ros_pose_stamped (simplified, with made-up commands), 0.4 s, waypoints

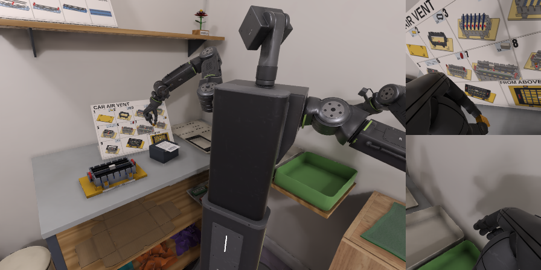R 325 -268 307, -11 51 -85, 98 18 -2, 81, tips 13 -10 103, 18 89 104, 3 90 105, -11 90 102, -24 88 86. L 143 594 179, -1 -21 -98, 27 -94 20, 2, tips 13 -28 104, 13 -48 106, 5 -37 55, -9 -35 48, -18 -34 44. Base. Camera -657 -159 578, 81 44 -40, 49 -87 4
right_pose: {position: {x: 0.3248, y: -0.2681, z: 0.3074}, orientation: {x: -0.618, y: -0.738, z: -0.167, w: 0.215}}
right_gripper: {position: 0.0806}
right_thumb: {thumb_x: 0.0126, thumb_y: -0.0103, thumb_z: 0.1033}
right_index: {index_x: 0.0177, index_y: 0.0890, index_z: 0.1043}
right_middle: {middle_x: 0.0033, middle_y: 0.0895, middle_z: 0.1053}
right_ring: {ring_x: -0.0105, ring_y: 0.0899, ring_z: 0.1022}
right_little: {little_x: -0.0236, little_y: 0.0879, little_z: 0.0857}
left_pose: {position: {x: 0.1427, y: 0.5944, z: 0.1787}, orientation: {x: 0.985, y: 0.134, z: -0.018, w: 0.105}}
left_gripper: {position: 0.0022}
left_thumb: {thumb_x: 0.0131, thumb_y: -0.0276, thumb_z: 0.1043}
left_index: {index_x: 0.0133, index_y: -0.0477, index_z: 0.1060}
left_middle: {middle_x: 0.0053, middle_y: -0.0371, middle_z: 0.0548}
left_ring: {ring_x: -0.0087, ring_y: -0.0346, ring_z: 0.0485}
left_little: {little_x: -0.0181, little_y: -0.0343, little_z: 0.0441}
base: {forward: 0.0000, left: 0.0000, turn_left: 0.000}

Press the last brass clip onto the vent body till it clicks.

right_pose: {position: {x: 0.3248, y: -0.2680, z: 0.3074}, orientation: {x: -0.618, y: -0.738, z: -0.167, w: 0.214}}
right_thumb: {thumb_x: 0.0125, thumb_y: -0.0103, thumb_z: 0.1033}
right_index: {index_x: 0.0178, index_y: 0.0890, index_z: 0.1043}
right_ring: {ring_x: -0.0106, ring_y: 0.0899, ring_z: 0.1022}
left_pose: {position: {x: 0.0339, y: 0.6081, z: 0.1435}, orientation: {x: 0.926, y: 0.368, z: -0.007, w: 0.084}}
left_gripper: {position: 0.0003}
left_thumb: {thumb_x: 0.0143, thumb_y: -0.0364, thumb_z: 0.1015}
left_index: {index_x: 0.0144, index_y: -0.0397, index_z: 0.1025}
left_middle: {middle_x: 0.0052, middle_y: -0.0370, middle_z: 0.0546}
left_ring: {ring_x: -0.0085, ring_y: -0.0344, ring_z: 0.0486}
left_little: {little_x: -0.0177, little_y: -0.0340, little_z: 0.0441}
